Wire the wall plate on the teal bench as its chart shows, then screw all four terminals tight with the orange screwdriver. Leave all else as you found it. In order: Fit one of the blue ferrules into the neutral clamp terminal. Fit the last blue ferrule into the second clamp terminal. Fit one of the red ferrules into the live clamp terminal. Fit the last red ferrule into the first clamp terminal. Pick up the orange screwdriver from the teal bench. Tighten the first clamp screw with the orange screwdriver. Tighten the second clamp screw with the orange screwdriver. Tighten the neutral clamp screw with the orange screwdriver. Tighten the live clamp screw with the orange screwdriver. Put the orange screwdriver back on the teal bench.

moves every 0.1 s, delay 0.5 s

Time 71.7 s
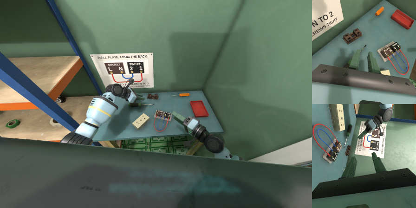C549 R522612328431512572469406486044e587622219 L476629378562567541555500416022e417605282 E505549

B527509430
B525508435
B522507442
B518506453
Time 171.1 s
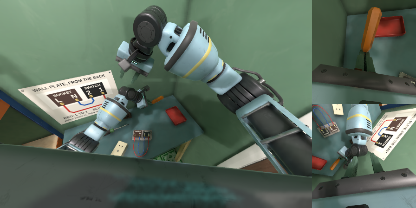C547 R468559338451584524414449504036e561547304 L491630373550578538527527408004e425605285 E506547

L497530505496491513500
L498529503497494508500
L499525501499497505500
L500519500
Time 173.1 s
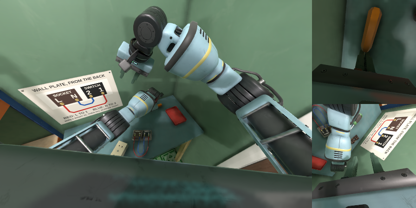C547 R468559338451584524414449504036e561548304 L488654381485595528543532416004e458585300 E506547

L500498500500500500504
L500491500501500500500
L499483498502500500503
L497477495506500499500
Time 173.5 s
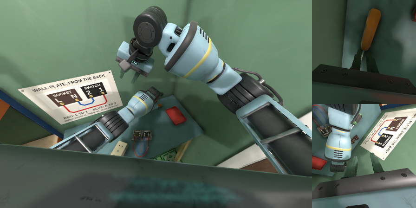C547 R468559338451584524414449504036e561547304 L488653381485595528543532416016e457586300 E506547

L495475492509500499504
L494475489512500499500
L493474487515500498500
L491475484517500498504
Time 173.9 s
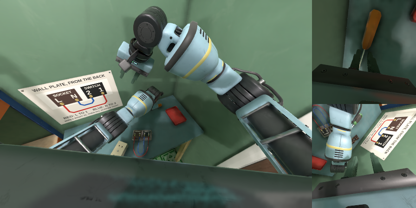C547 R468559338451584524414448504036e561548304 L488650381485595529543533416023e456587300 E506547

L490475482519500498500
L491479483518500498500
L495488490511500499500
hold
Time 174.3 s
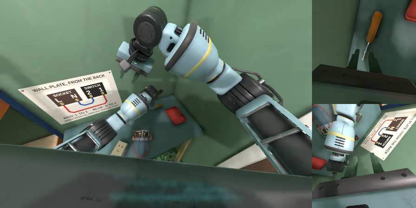C547 R468559338451584524414448504036e561548304 L485639377487589543544544422027e444596296 E506547

hold
L500501500
hold
hold
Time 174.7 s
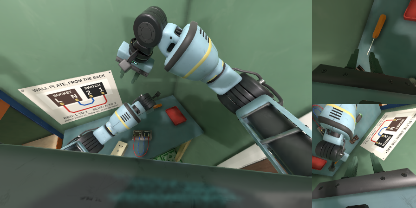C547 R468559338451584524414448504036e561548304 L482629369489576565546561436031e430605287 E506547

hold
hold
hold
hold
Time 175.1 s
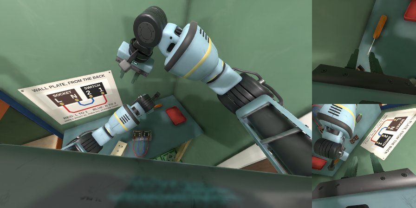C547 R468559338451584524414449504036e561548303 L481629369489575566546562436031e428605286 E506547

hold
hold
hold
hold
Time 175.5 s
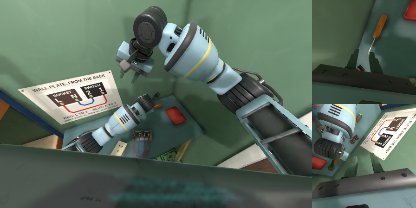C547 R468559338451584524414449504036e561547304 L481629369489575565546562436031e428605286 E506547

hold
hold
hold
hold
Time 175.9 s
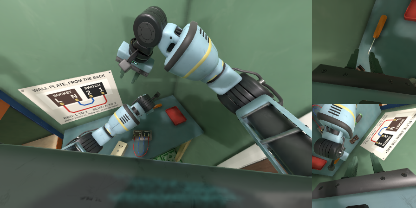C547 R468559338451584524414449504036e561547304 L481629369489575565546562436031e428605286 E506547

done
